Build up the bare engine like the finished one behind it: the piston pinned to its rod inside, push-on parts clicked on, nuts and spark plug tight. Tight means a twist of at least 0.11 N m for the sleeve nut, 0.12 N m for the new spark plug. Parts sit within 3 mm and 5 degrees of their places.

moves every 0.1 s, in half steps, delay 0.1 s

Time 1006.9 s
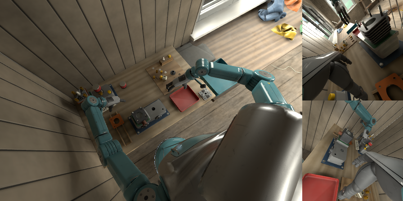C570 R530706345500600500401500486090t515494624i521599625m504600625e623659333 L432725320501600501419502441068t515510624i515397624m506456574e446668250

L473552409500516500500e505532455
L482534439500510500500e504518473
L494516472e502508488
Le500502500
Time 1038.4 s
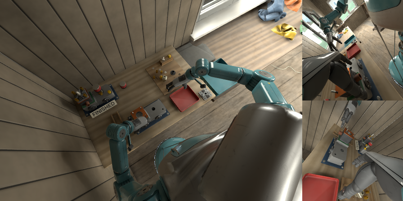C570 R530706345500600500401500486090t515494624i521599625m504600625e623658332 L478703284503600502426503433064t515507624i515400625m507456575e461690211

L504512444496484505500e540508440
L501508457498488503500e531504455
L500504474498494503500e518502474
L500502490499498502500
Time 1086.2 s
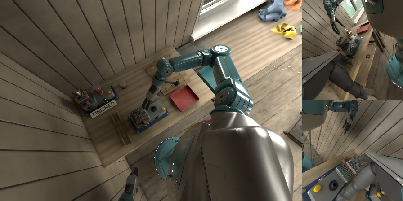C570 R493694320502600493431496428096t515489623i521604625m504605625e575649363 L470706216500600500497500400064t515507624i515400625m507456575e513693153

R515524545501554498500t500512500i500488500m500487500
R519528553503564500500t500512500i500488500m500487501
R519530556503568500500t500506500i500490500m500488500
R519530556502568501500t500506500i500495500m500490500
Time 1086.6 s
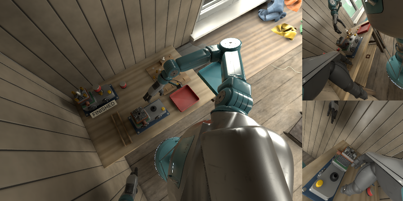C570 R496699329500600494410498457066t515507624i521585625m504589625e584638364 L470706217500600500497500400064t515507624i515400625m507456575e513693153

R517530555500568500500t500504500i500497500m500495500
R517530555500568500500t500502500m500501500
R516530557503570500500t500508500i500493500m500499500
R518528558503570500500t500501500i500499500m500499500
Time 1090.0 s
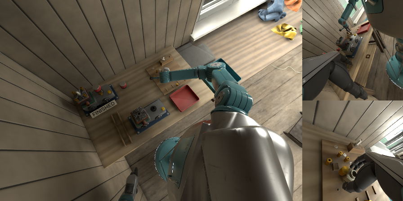C570 R513738384500600500525500597050t515514624i522579625m504580625e577668352 L470706216500600500497500400064t515507624i515400625m507456575e513693153

hold
Rt500505500i500495500m500495500
hold
Rt500505500i500495500m500495500
Rt500504500i500495500m500495500
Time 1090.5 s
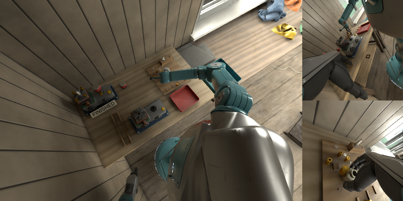C570 R513738384500600500525500597042t515518624i522575625m504575625e577668352 L470706216500600500497500400064t515507624i515400625m507456575e513693153

Rt500504500i500495500m500495500
Rt500504500i500495500m500495500
Rt500504500i500495500m500495500
Rt500505500i500499500m500495500
Rt500507499i499495499m500498500
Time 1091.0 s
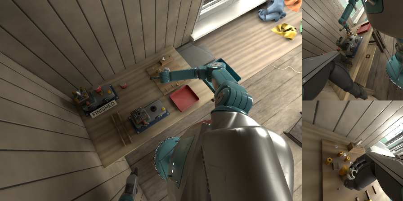C570 R513738384500600500525500597032t515522625i522569626m504570625e577668352 L470706216500600500497500400064t515507624i515400625m507456575e513693153

Rt502525492i499484495m500493497
Rt504540483i499474490m500487494
Rt505543480i499471488m501485494
R500490500t505543479i498469487m501483493
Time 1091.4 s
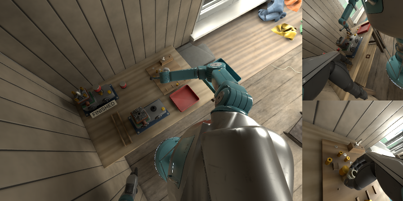C570 R513738384500600500525500597028t515525624i521568625m504568625e577668352 L470706216500600500497500400064t515507624i515400625m507456575e513693153

R500476500500498500500
R496454492500488500500
R492432475500472500500t507544479i495471487
R487430456500454500500e530442529
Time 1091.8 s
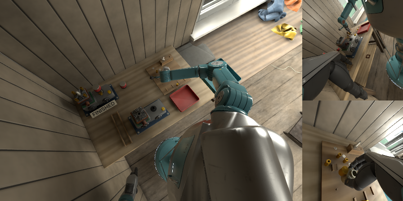C570 R513734383500600500522500598027t514525624i525566625m505568625e579666353 L470706217500600500497500400064t515507624i515400625m507456575e513693153

R482448442500440500500e529440528
R482466437500434500500
R480472435498432499500
R480472435498430499500
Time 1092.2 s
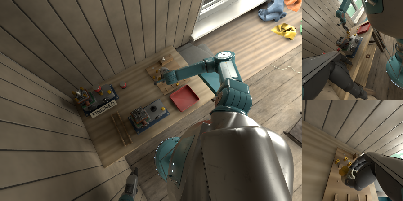C570 R510722372500600500482500598027t514525624i522567625m505568625e584654359 L470706216500600500497500400064t515507624i515400625m507456575e513693153

R480474435500430500500
R481474434499430502500
R478474434497430500500
R478472434498430499500
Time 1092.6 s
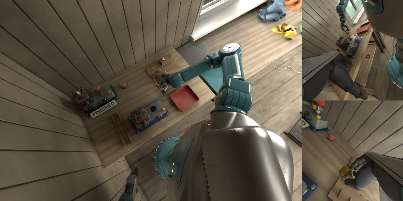C570 R505717359500600500437500577027t515525624i522567625m504568625e587644362 L470706216500600500497500400064t515507624i515400625m507456575e513693153

R479472437500432500500
R480474435499432502500
R480474435499430502500
R479472437499430502500
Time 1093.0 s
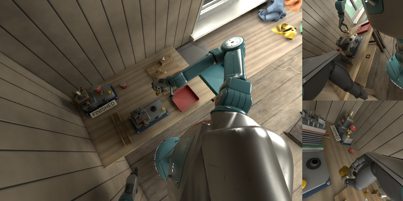C570 R501711345500600500407500537027t515525624i522567625m504568625e587638363 L470706216500600500497500400064t515507624i515400625m507456575e513693153

R479472437500432500500
R480474435500432500500
R480474435500430500500
R479490440500432500500
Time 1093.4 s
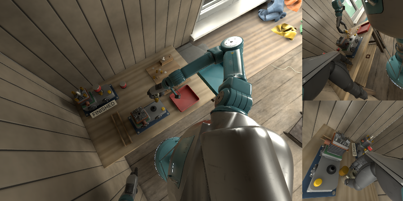C570 R497706333500600500400500494027t515525624i522567625m504568625e585639364 L470706216500600500497500400064t515507624i515400625m507456575e513693153

R480518445500440500500t508544479
R487538459500456500500
R495544478500476500500
R501536493
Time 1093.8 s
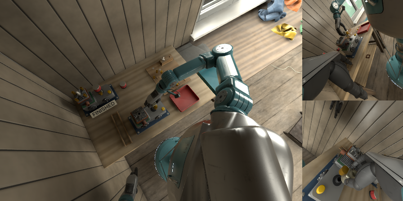C570 R493708320500600500414500449027t516525624i522567625m504567625e578649362 L470706217500600500497500400064t515507624i515400625m507456575e513693153

R500522500
R500510500
R500504500
hold
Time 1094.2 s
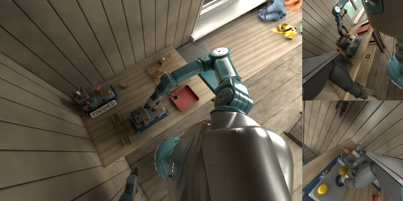C570 R493713319500600500416500445027t517525624i521567625m504567625e577652361 L470706217500600500497500400064t515507624i515400625m507456575e513693153

hold
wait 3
R502502501498498499500
R502506501t504544479m500486494
R500508503498496499500
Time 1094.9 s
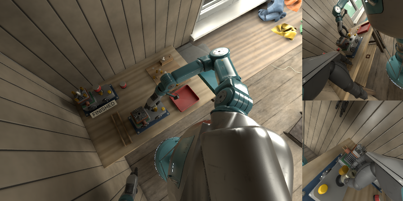C570 R493713319500600500416500445027t517525624i521567625m504567625e577652361 L470706216500600500497500400064t515507624i515400625m507456575e513693153

R499510502498496499500
R499510502
R500510500
R502510501
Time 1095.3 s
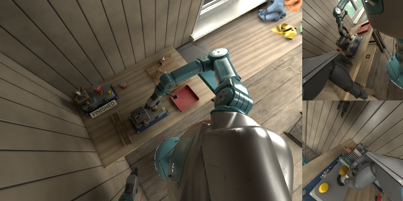C570 R493715319501600499418500443027t517525624i521567625m504567625e577653361 L470706216500600500497500400064t515507624i515400625m507456575e513693153

R502510501
R500510500
R500512500
R500512500
